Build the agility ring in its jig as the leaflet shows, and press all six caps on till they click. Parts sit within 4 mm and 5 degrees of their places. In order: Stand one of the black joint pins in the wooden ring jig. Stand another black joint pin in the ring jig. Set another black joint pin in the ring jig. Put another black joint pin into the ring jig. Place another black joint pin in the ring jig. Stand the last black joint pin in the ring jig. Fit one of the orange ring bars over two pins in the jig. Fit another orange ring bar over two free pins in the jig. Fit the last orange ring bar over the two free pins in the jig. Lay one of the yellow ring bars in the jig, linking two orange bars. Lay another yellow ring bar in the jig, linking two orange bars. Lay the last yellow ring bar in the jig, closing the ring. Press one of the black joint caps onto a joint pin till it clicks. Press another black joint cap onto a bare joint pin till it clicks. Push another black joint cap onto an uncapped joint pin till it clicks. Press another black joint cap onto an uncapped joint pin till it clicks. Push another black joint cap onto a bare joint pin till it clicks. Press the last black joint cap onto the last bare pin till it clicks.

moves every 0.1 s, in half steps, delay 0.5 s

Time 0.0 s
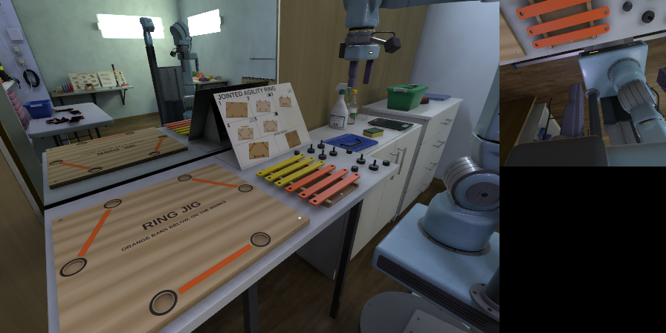C527 R566523414500600500577500563072e641479380

hold
B500503500
B500510500
B500520500
B500529500
B500539500
B500547500
B500553500
B500558500
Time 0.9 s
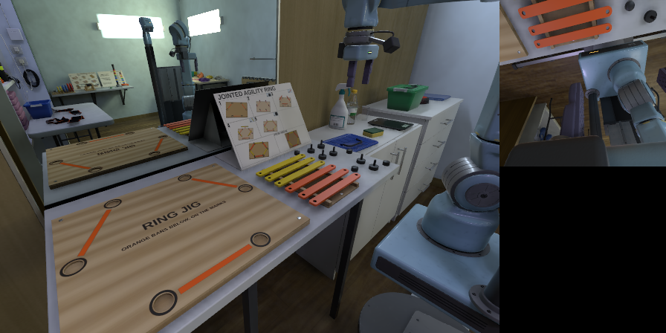C527 R563523411500600500577500563072e638479378

B500562500
B499565500
B499566500
B500566499
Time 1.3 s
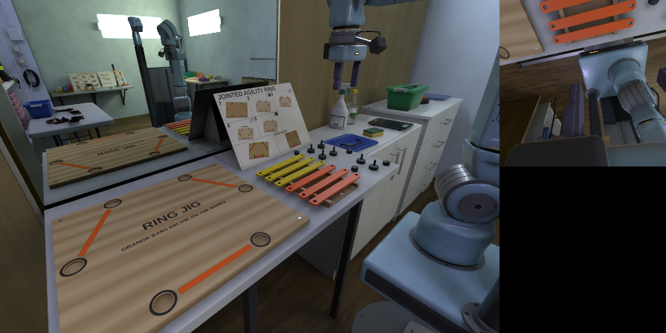C527 R547523399500600500577500563072e623479366

B500563499
B500560500
B500555500
B500549500
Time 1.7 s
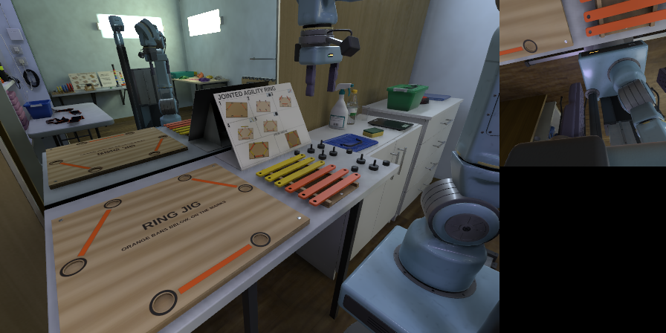C527 R529523383500600500577500563072e607479352

B500542500
B500534500
B500524500
B500515500
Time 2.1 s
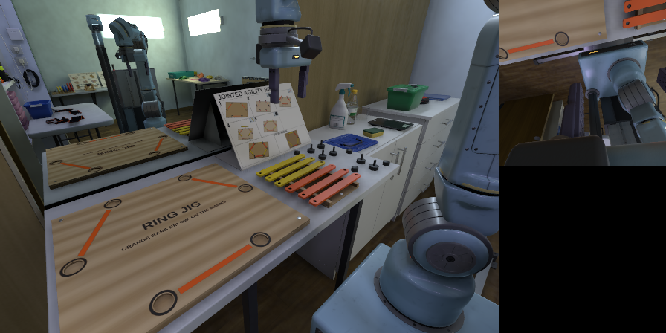C527 R507523366500600500577500563072e585479335

hold
hold
hold
hold
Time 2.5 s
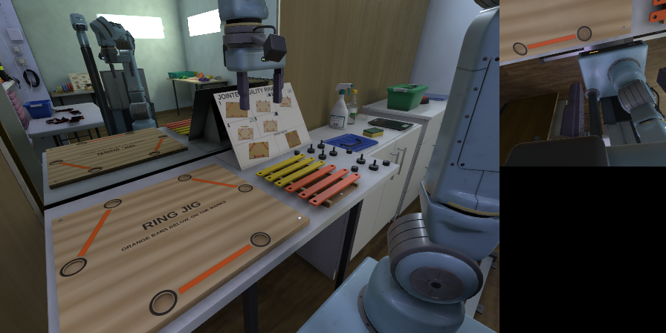C527 R493523355500600500577500563072e569479321

hold
hold
E490499
E467497
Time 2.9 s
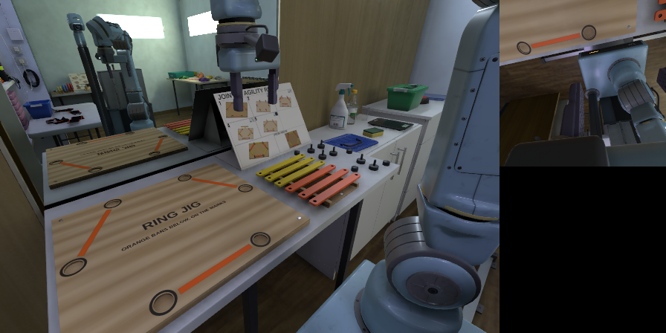C527 R492523354500600500577500563072e568479321

E441494
E428493
E437494
hold
hold
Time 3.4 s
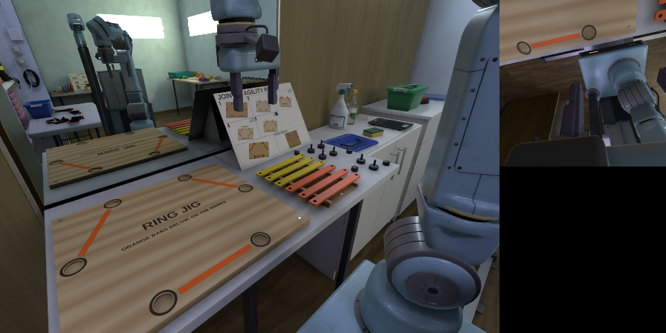C527 R492523354500600500577500563072e567479320

hold
hold
hold
hold
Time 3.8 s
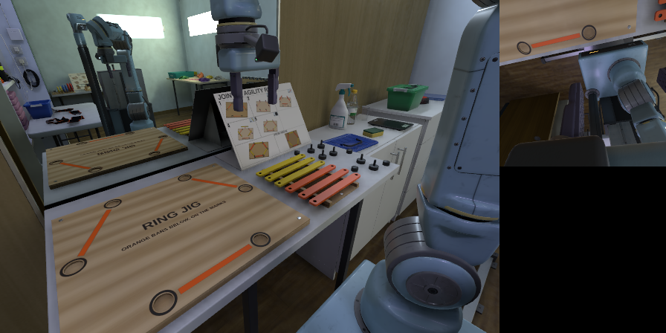C527 R492523354500600500577500563072e567479320

hold
R517494516500500500460
R538486533500500500460
R559482551500500500460
R569482562500498500500
R577484569
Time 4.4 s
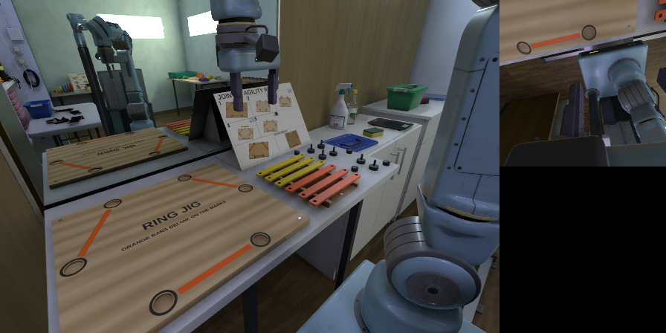C527 R492523354500600500577500563072e567479320

R578486572500498500500
R578490572500498500460
R578494572500498500463
R578496572501498498500
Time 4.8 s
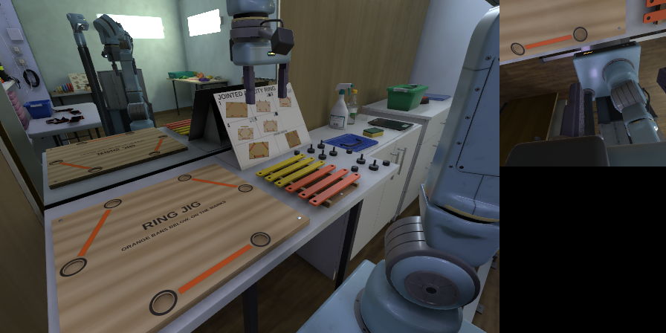C527 R502520362500600500577500563072e572479319

R577496569501498498500
R579496570
R580496573502498501500
R576498571
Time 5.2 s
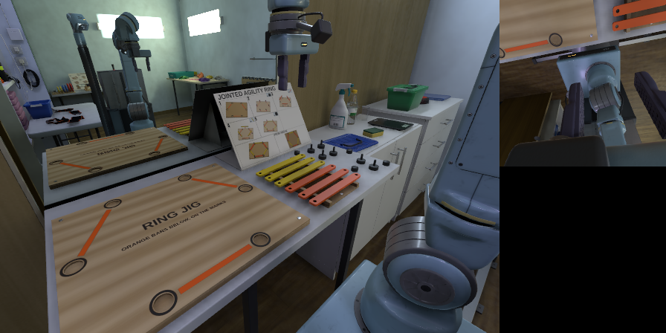C527 R519518378499600500576501565036e575480319

R576500571500498500500
R578500572500498500500
R578502572
R578502572500498500500
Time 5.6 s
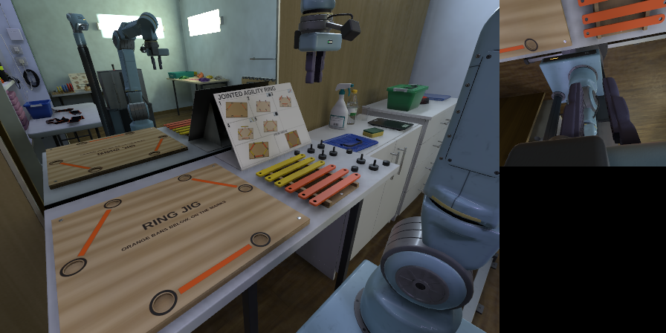C527 R536517393500600500575500566020e573480322

R576504571
R578504572503498499500
R579506570503498499500
R579512570
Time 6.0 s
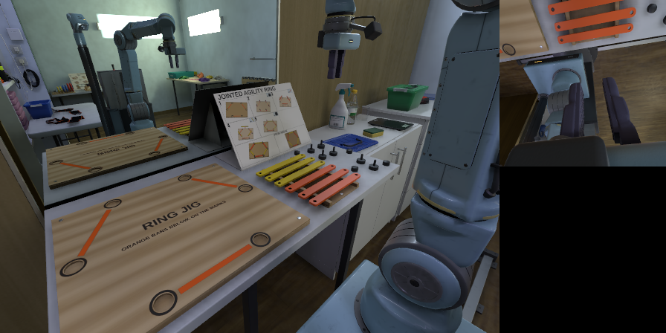C527 R553517409500600500574501567020e567480331

R575524569500498500500
R566544560
R557564555502498501500
R541582541
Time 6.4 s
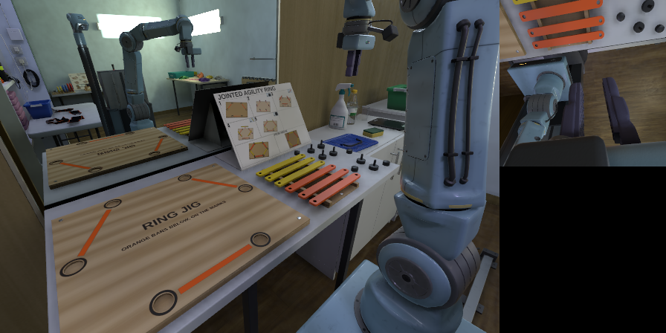C527 R568517423500600500573500568020e562482343

R530594528501498498500
R521600522501498498500
R518604519e490516528
R518606519
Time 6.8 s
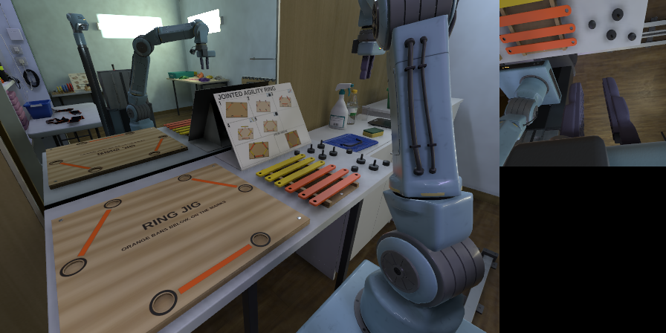C527 R586525439500600499572501570020e563490363

R516604518500498500500
R518604519
R519600517
R515592515502498501500
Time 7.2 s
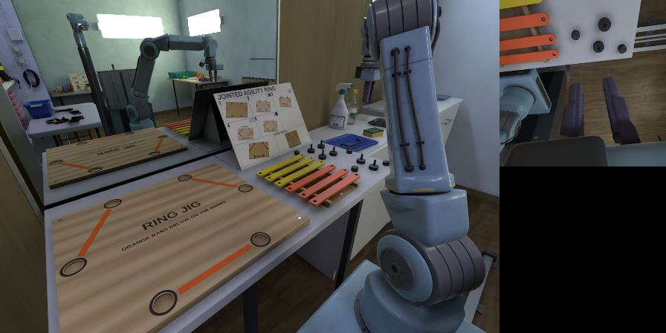C527 R593545445500600500571500571020e562493370

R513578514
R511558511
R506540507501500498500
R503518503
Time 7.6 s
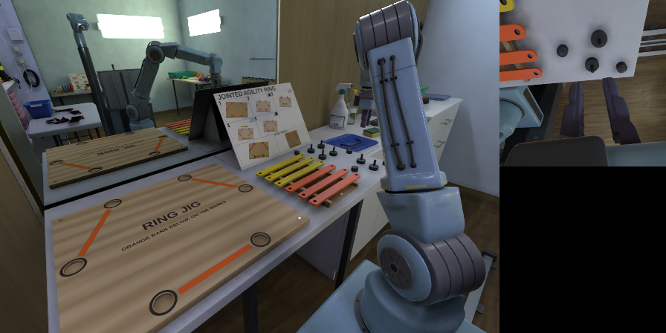C527 R598569449500600499570501571020e563499379

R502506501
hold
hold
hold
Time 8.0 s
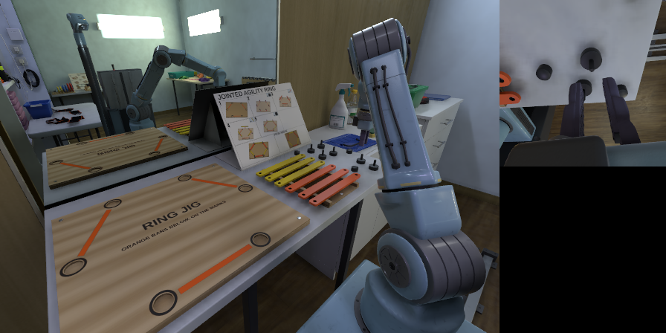C527 R601584452499600500569501572020e564503385

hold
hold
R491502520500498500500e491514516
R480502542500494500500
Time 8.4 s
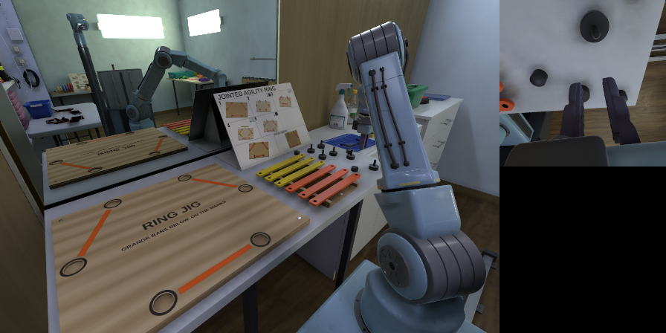C527 R601585452500600500569500572020e564504385

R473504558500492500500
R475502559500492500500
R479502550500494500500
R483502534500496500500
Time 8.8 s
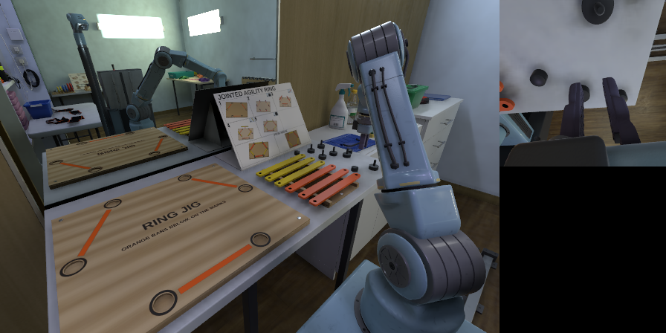C527 R601585452500600500569500572020e563505387

R493500517
hold
hold
hold
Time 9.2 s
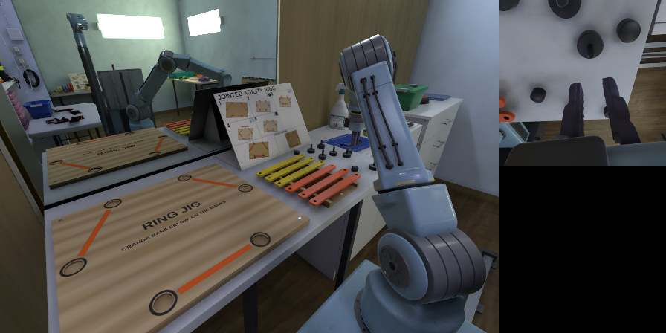C527 R595586464500600500565500576020e562511394

hold
R500514496
R499528491
R498538495
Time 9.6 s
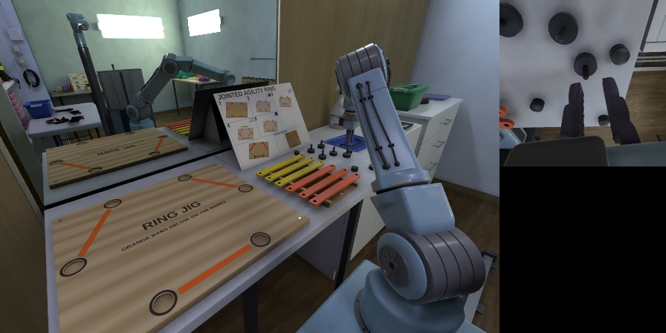C527 R594586468500600500564500577020e562513395

R500540500
R501534503
R504522502
R502510501
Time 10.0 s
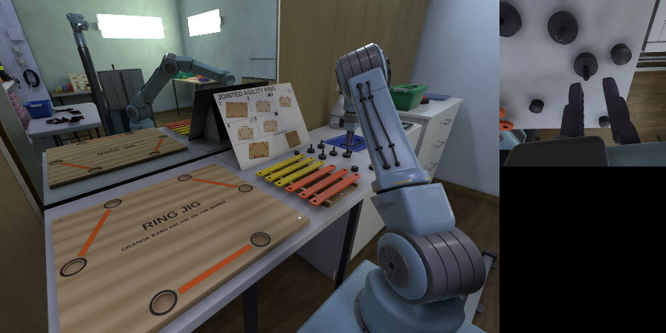C527 R594588467500600500564500577020e562513395

hold
hold
R500500500500500500480
hold
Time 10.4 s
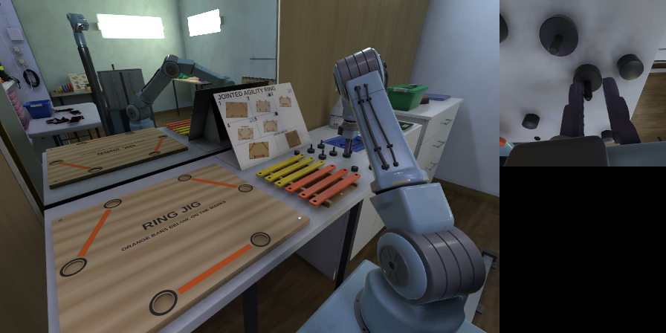C527 R594596467500600500564500577020e562515397

R502500501
hold
hold
hold
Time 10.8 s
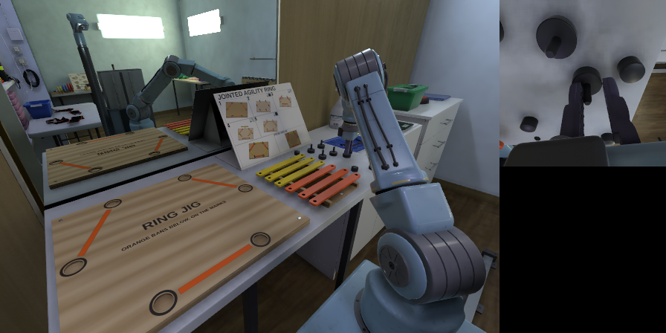C527 R594597467500600500564500577017e562515397

hold
hold
R500492500
R500482500
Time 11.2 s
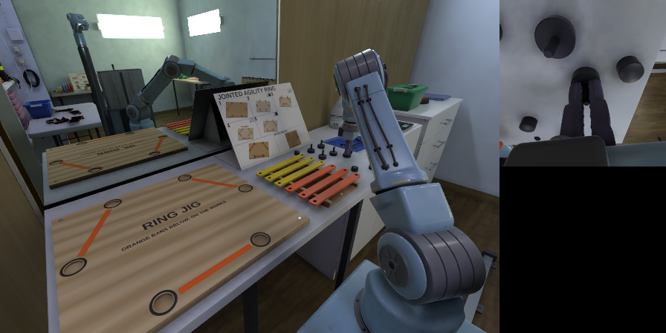C527 R594597467500600500564500577006e562516397

R500468500
R497460497
R483460480e483474473
R464462457e470458457
R447464436e466446438
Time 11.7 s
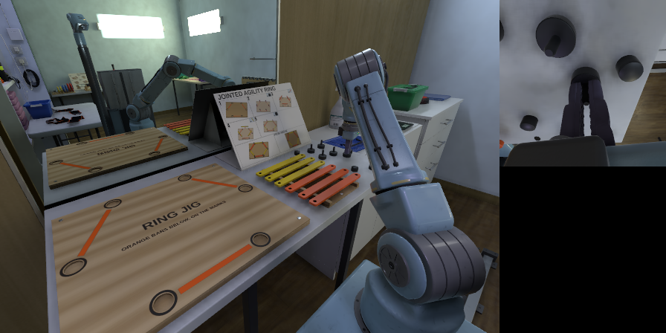C527 R594595467500600500564500577006e562515397

R439466424e465440424
R433474417e465444418
R432482415499502502500e470448418
R432490415
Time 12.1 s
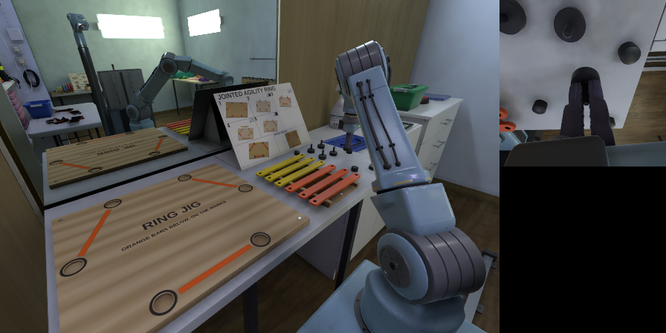C527 R592587464500600500564500577006e561511394

R432492415498502499500
R432496415
R434496415
R432496415
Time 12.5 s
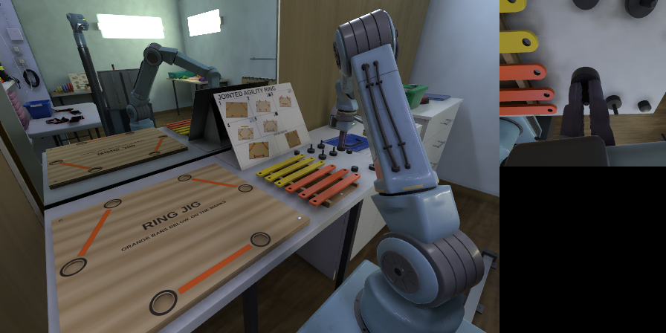C527 R578581447500600501564499577006e554499378

R430498414500502500500
R434500416
R432500415497502501500
R432500415
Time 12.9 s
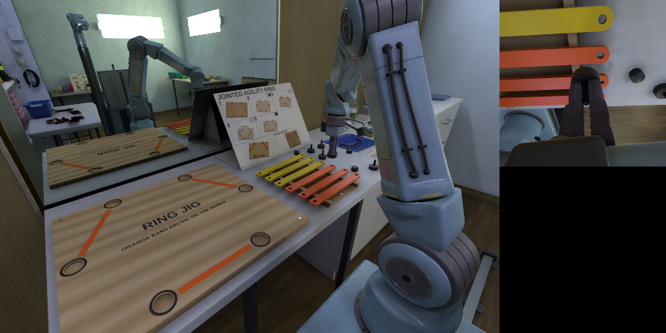C527 R564579429500600500565500576006e550490360

R433502417
R433502417500502500500
R432502415
R434504415
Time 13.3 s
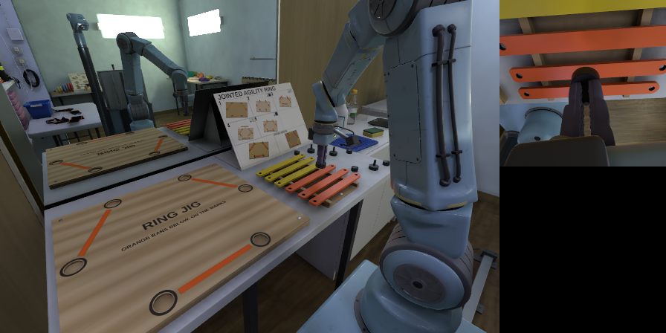C527 R547579408500600500567500575006e555482339

R434506415498502499500
R431508417
R431508417
R433510417
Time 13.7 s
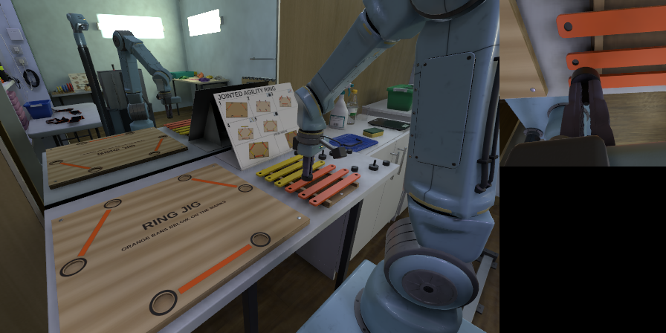C527 R532579389500600501567500574006e562480330

R435514418500502500500
R441516425
R446516434
R459514452
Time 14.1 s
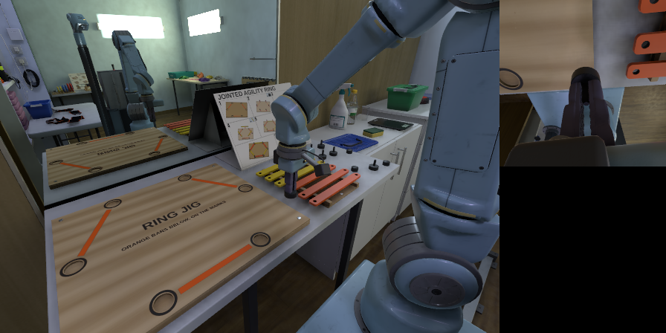C527 R518580373500600500568500573006e564480326

R472510469
R487504486
hold
R500500500
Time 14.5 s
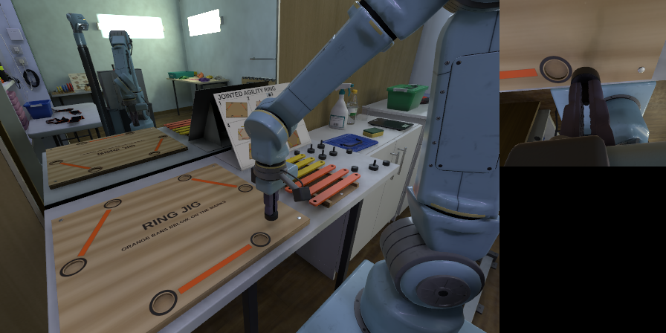C527 R503584354500600500569499573006e559480325

hold
hold
hold
hold
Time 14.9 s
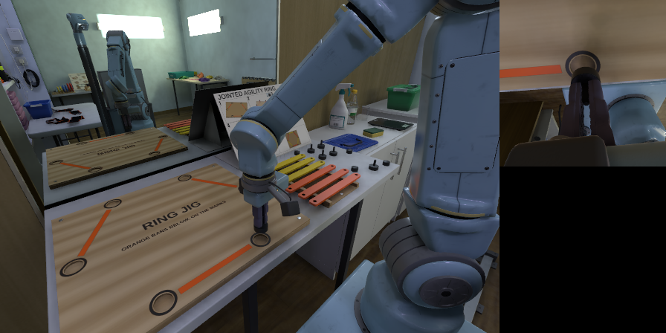C527 R500585350500600500569500573006e557480324

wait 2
R501516498500502500500
R500530496
R497530497
R499524497
R501520498
R500516500
hold
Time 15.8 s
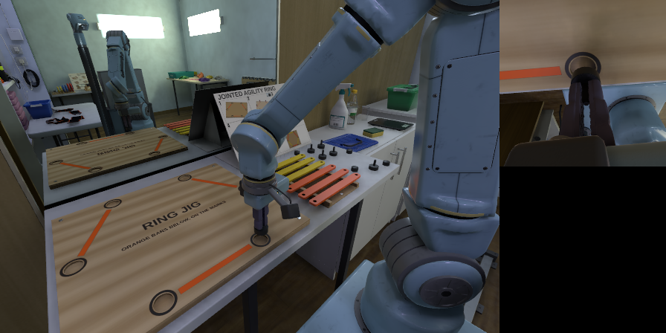C527 R500587350500600500569500572006e556480324

hold
R500502500500500500513
hold
hold
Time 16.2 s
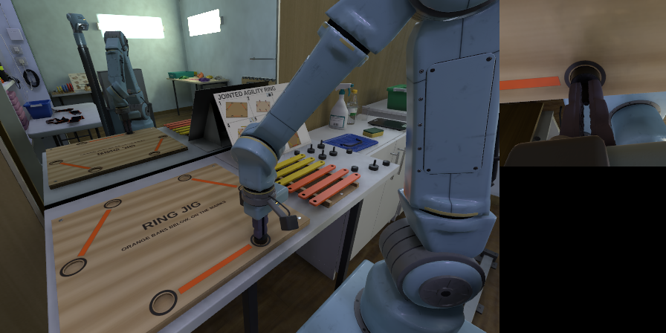C527 R500593349500600500569500572006e550481325

hold
R500498500
R498492499
R497482497
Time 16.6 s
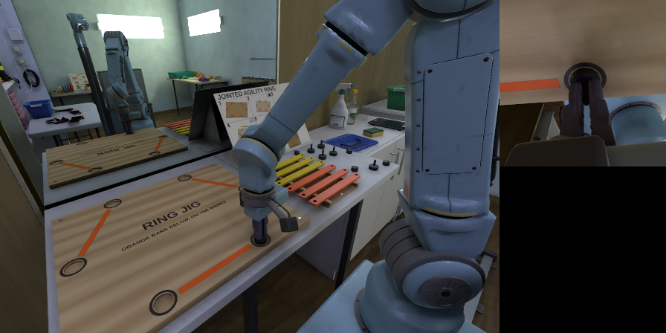C527 R499593349500600500569500572014e550481326

R497466497
R502454501
R526458522
R551472543
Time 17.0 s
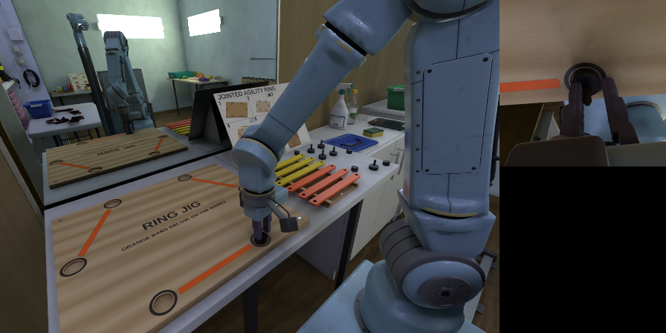C527 R499593349500600500569500572019e550481325

R571480558
R579482566500502500500
R584486568e549500501
R585492571500502500500
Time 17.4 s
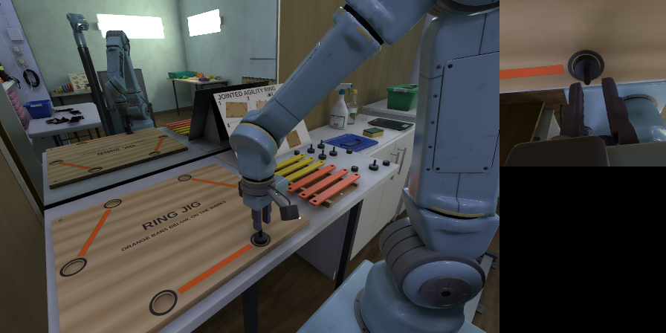C527 R501584350500600500569500572019e559480324

R583494570
R581494569500502500500
R583496570
R583496570501502498500
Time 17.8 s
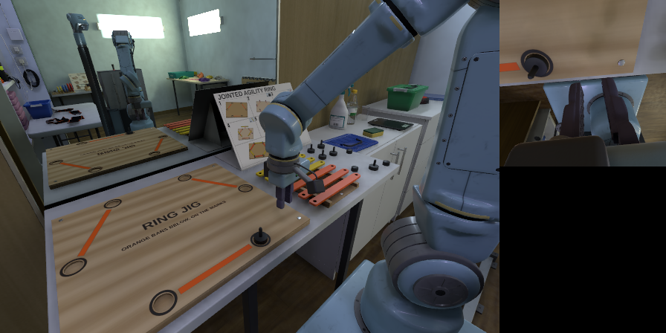C527 R518580364500600500570500571019e570480324

R583498570501502498500
R583500572500502500500
R583500572500502500500
R584500573503502499500
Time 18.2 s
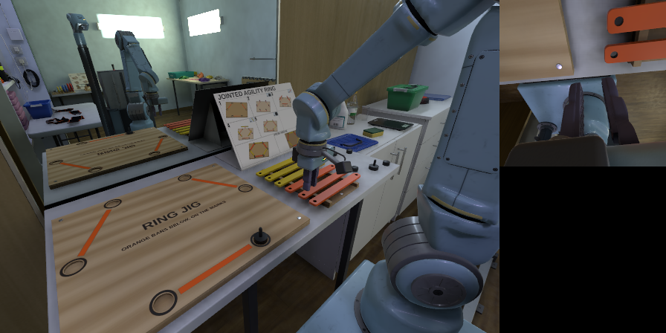C527 R536579380499600500571501571019e574480324

R584502573503504499500
R583504572
R583504572
R583504570500502500500
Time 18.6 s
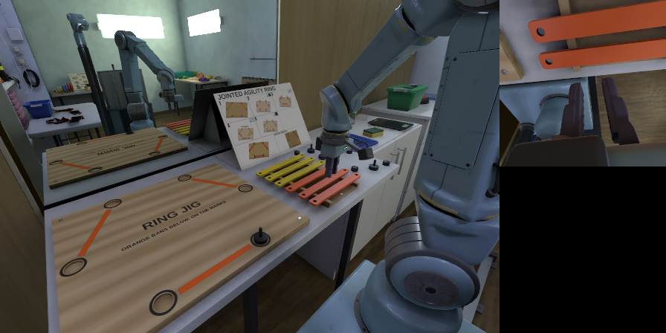C527 R552579393499600499572501570019e570480327

R583506570
R583510572503502499500e492534592
R583514570503502499500e502538592
R580516568
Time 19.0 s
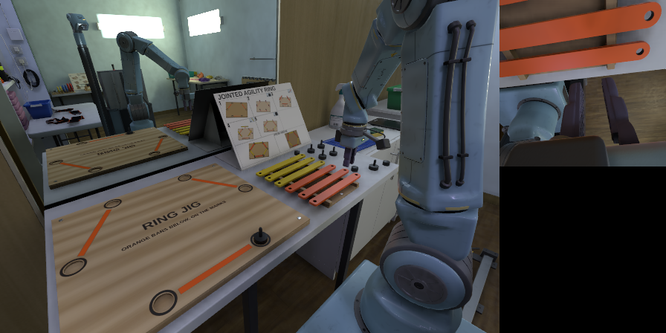C527 R571579408500600500573500569019e559482339

R573518563500502500500
R564520555
R548518540
R532512527503502499500
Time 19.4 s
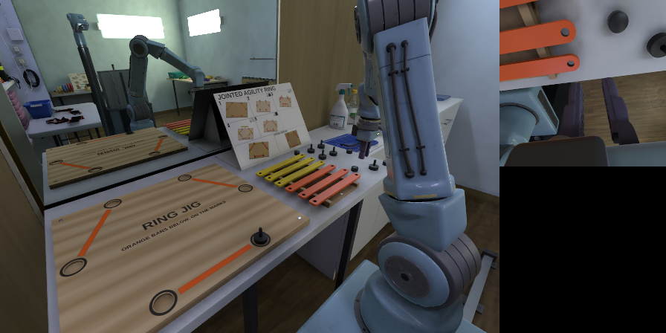C527 R589581424500600500574500568019e554488359

R514504513
hold
R499500502500500500500
hold
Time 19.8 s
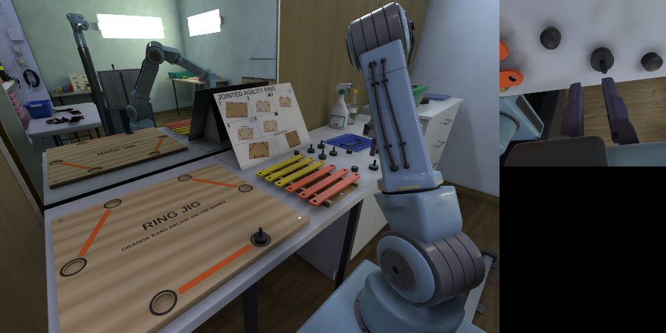C527 R606586437500600499574501567019e561499379

hold
R498512495
R497528492
R499538497
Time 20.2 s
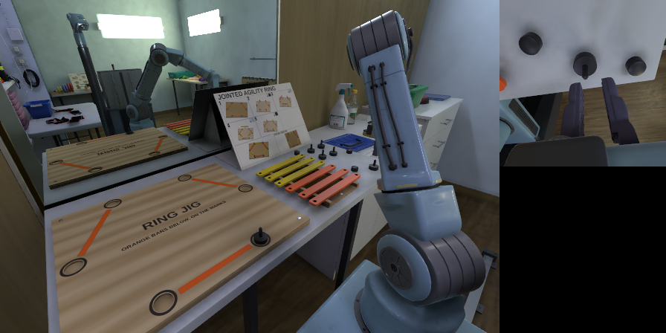C527 R608586439500600500575500567019e562500380

R502540501
R502532501
R502520501e496512514
R502510501
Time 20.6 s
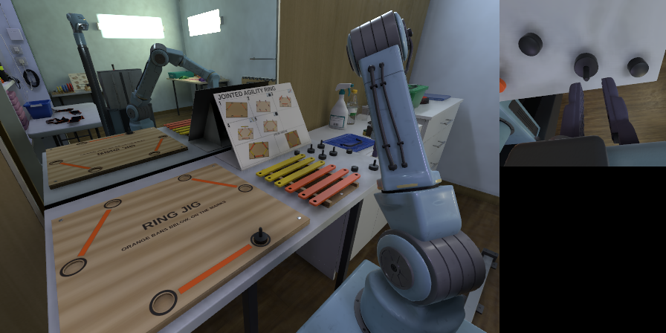C527 R607589438500600500575500567019e562500381

hold
hold
R502500501500500500481
hold
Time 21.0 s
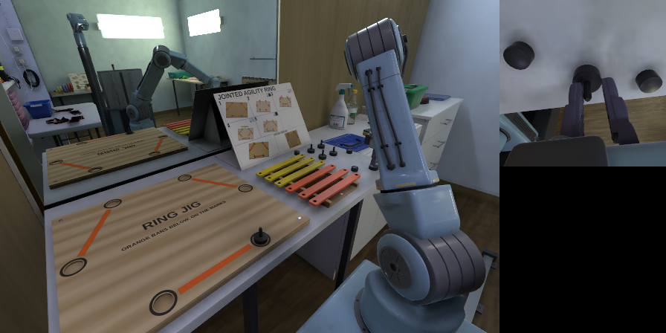C527 R608596438500600500575500566019e562503385

hold
hold
hold
hold
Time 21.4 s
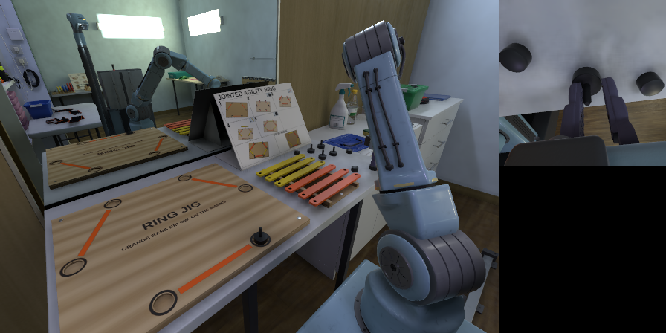C527 R608596438500600500575500567019e562503385

hold
hold
R500492500
R500482500
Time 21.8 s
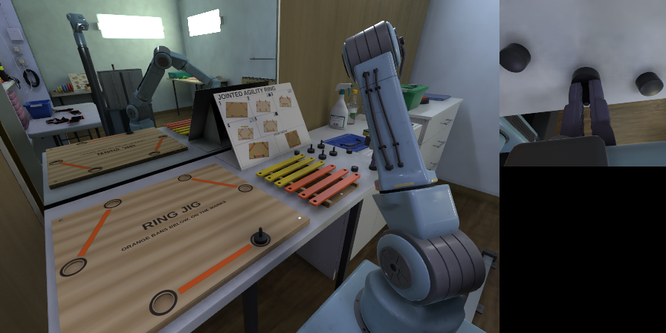C527 R608596439500600500575500567006e562503385

R500470500
R496460498
R479458483
R458460465
R439462450
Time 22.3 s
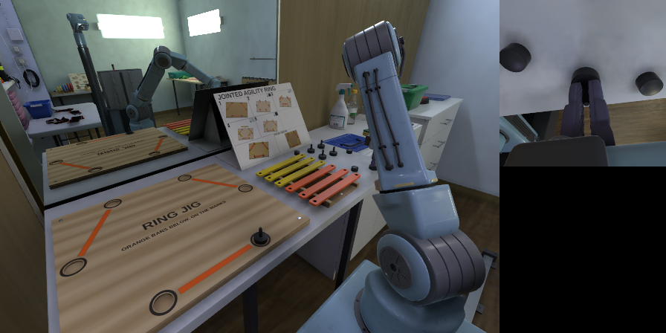C527 R608596439500600500575500566006e562503385

R427466441500502500500e467458419
R420474433e469460413
R418482433497502501500
R418490433497502501500
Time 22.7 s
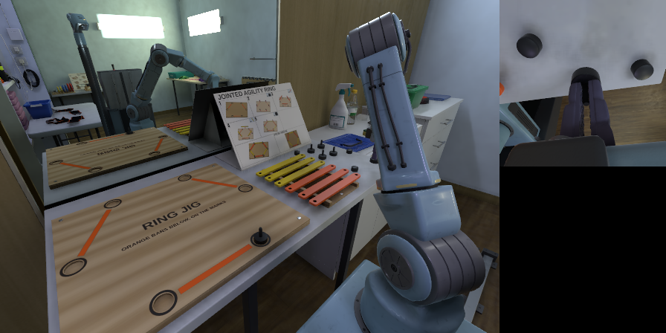C527 R605587436500600500575500566006e559497376

R414494431498502499500
R417496430498502499500
R417496430
R418496433499502502500
